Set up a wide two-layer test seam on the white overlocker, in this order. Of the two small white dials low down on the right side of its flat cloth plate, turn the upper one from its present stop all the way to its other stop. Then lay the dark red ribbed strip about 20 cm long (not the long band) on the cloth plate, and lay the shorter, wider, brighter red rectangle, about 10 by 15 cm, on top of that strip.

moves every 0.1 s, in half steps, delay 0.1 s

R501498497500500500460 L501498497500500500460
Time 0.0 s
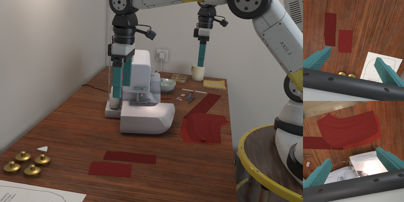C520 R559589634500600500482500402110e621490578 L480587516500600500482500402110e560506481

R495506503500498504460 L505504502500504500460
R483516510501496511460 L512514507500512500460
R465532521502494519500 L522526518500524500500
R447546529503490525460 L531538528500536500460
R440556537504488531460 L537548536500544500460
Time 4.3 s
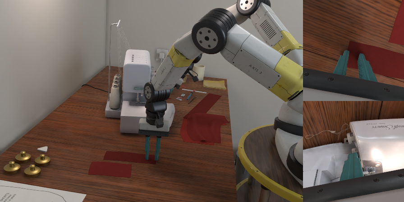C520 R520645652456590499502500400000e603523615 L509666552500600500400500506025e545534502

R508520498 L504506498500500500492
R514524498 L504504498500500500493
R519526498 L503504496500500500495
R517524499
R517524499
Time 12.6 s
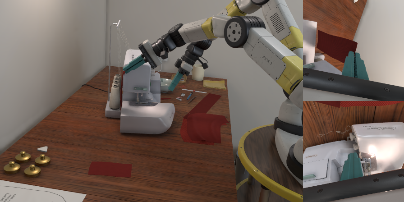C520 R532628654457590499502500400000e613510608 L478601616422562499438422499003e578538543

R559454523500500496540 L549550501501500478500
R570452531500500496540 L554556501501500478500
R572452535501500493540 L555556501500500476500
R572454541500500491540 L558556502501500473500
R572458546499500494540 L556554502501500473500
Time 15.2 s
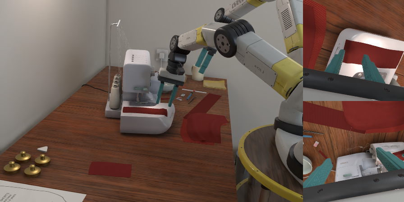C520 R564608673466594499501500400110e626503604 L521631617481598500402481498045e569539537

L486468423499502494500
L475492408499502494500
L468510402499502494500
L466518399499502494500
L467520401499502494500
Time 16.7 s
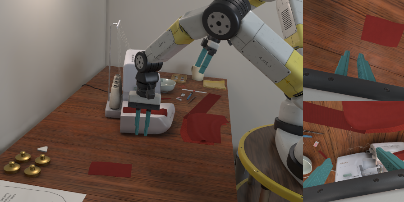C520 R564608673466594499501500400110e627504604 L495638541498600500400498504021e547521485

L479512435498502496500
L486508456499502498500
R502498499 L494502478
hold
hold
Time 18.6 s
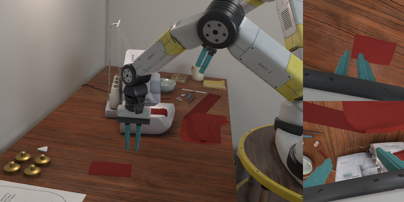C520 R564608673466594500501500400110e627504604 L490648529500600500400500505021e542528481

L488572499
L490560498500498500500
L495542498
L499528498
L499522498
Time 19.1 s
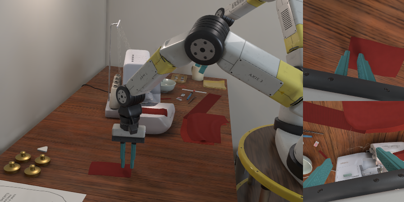C520 R564608673466594500501500400110e627504604 L487664529501600500400501504021e537538484

L499514498500500500495
L501508497
L503506496500500500490
L503504496
L503504496502500499490
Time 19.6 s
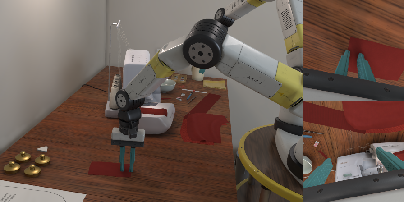C520 R564608673466594500501500400110e626504604 L487666529500600500400500504019e536539485

L505504496502500499495
L505504497500500500495
hold
hold
hold
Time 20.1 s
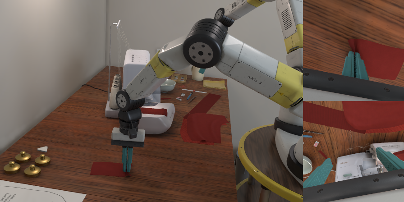C520 R564608673466594499501500400110e626504604 L487666529500600500400500504003e536539485

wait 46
L504488503500500500500
L504468509499500503500
L501440517501500506500
L499418522501500511500
L499404527501500511500e532448503
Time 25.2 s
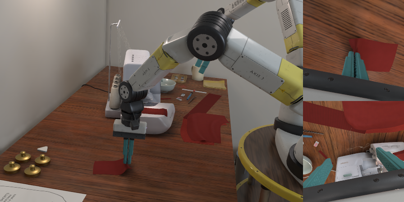C520 R564608673466594499501500400110e627504604 L487654533495600500400495504003e541531486

L499400531501498511500e532450503
L499400531501498511500
L501400535500500513500
L498406543500500515500
L499412554500498515500
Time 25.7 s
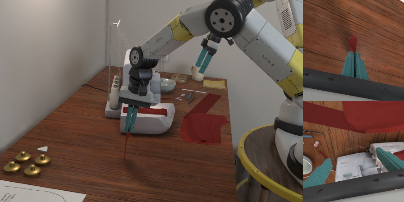C520 R564608673466594499501500400110e627504604 L486627543483599500402483503003e552516488

L498424567500498518500
L498436580501498522500
L498454589501498522500
L498466596499498522500
L498480600500500524500
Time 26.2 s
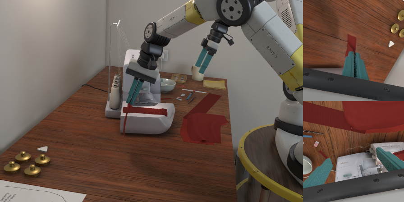C520 R564608673466594500501500400110e626504604 L485612566465594500406465501003e561514503

L498488600500500524500
L498494600500498524500
L499494602502498523500
L499492602502498523500
L498492600500498524500
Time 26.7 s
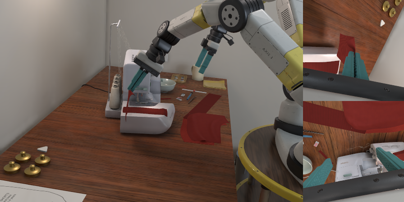C520 R564608673466594500501500400110e626503604 L484610595446584499416446500003e568524525

L500492595500500524500
L499494584501500522500
L500494562500500515500
L501496539501500511500
L502496519
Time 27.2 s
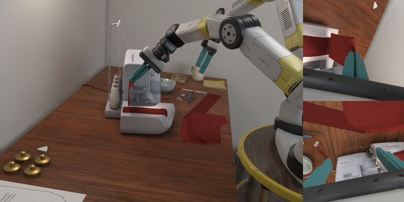C520 R564608673466594500501500400110e626503604 L483609615433574499426433499003e573540541

hold
hold
hold
hold
hold
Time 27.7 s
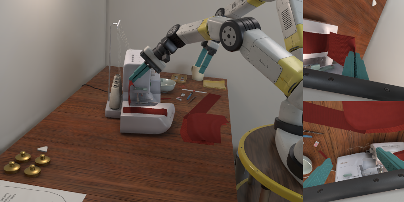C520 R564608673466594499501500400110e627503604 L484609616432574499426432499003e574540542

hold
L500496496
hold
L502498495
hold
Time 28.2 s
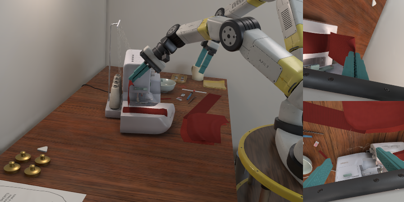C520 R564608673466594499501500400110e626503604 L483609616432574499426432499003e574540542

hold
hold
hold
L513510499500500496500
L527526501502500490500
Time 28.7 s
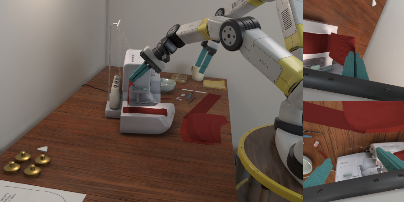C520 R564608673466594499501500400110e626503604 L484610616433574499426433499003e573540542

L540540501502500486500
L549550501500500482500
L552556502499500478500
L554556503500500476500
L554552501502500475500
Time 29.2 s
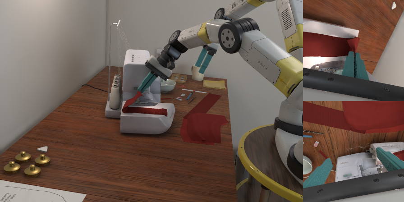C520 R564608673466594499501500400110e626503604 L497624617448585499415448499003e572543542

L553546504501500473500
L553542504500500471500
L550540503502500471500
L545532501502500475500
L538526500500500482500
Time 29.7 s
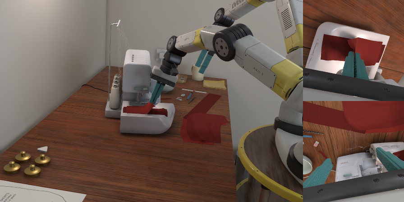C520 R564608673466594500501500400110e626503604 L510636619471596500404471499003e568549542

L529520500500500491500
L523518498501500497522
hold
L505498497500500500540
L501496497500500500540
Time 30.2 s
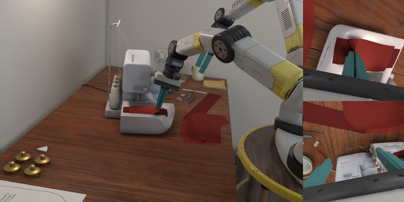C520 R564608673466594499501500400110e627503604 L515640619474597500403474499003e568549542

L501500497500500500540
L501500497500500500528
hold
hold
hold
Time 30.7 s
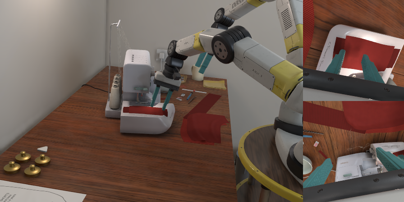C520 R564608673466594499501500400110e626503604 L515640619475597500403475499045e568550542

hold
hold
L502482495
L503462492
L504444489
L506432484500500500540
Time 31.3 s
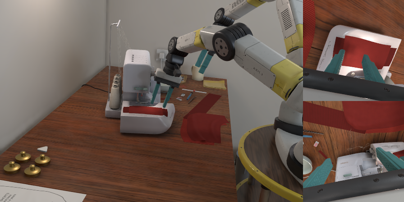C520 R564608673466594499501500400110e626503604 L515633618474597500403474499045e569545541

L511422475500500500540
L516416468500500500540e502442466
L521412464500500500540
L523412460500500500540
L523416460500500500540
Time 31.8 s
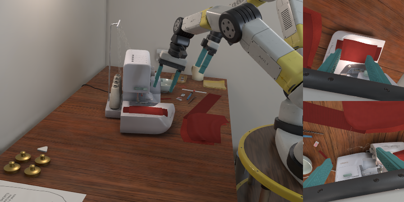C520 R564608673466594499501500400110e626503604 L519610610474597500403474499083e571526530

L521426464499500498527
L516444473
L511462482
L507480490
hold
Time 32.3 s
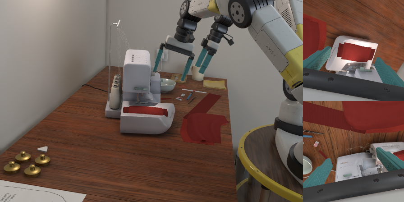C520 R564608673466594499501500400110e626503604 L522597604475597500403475499110e574517524

hold
hold
L503498496
hold
hold
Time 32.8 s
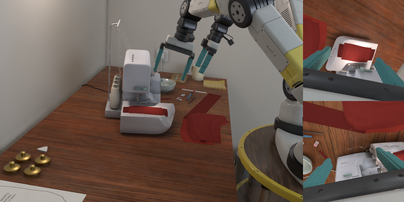C520 R564608673466594499501500400110e626503604 L522597604475597500403475499110e574517524

hold
hold
hold
hold
hold
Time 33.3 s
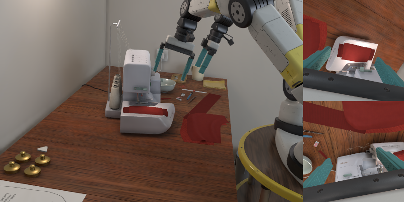C520 R564608673466594499501500400110e626503604 L522597604475597500403475499110e574517524

done
